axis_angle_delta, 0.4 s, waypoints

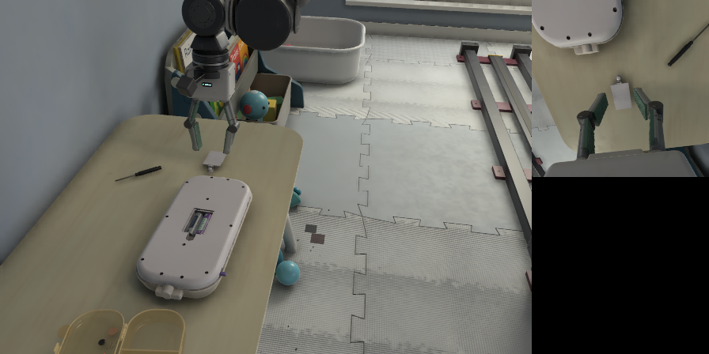R 852 -28 43, 1 11 -99, 100 -1 1, 46. Camera 618 776 556, 13 -81 -58, -99 -16 0

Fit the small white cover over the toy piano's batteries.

position: 0.0 -0.2 -3.2; rotation: -0.14 0.99 -0.01 0.5
